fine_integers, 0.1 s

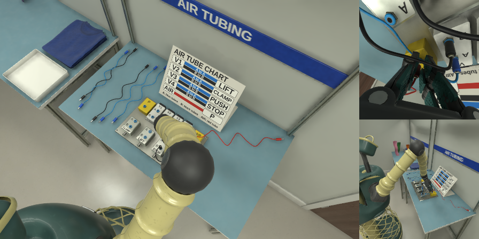R 670 -260 91, 26 -44 -86, 86 51 0, 12. Base. Camera 255 -377 1191, 40 17 -90, 38 -93 0
67043,-26003,9139,13167,23081,-3572,1232,0,0,0

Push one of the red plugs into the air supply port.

67057,-26034,8612,13189,23126,-3521,0,1,8,2
